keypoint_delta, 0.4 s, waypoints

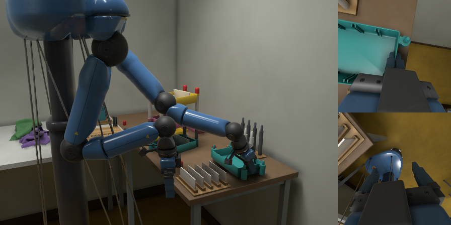R 0 539 964, 7 100 0, -1 0 -100, 94. L 355 593 1207, 43 87 25, 41 5 -91, 7. Base. Camera 636, 0 27 96, 100 1 0

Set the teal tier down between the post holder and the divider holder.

R500500500 L499516499496499508502499495 B500500500
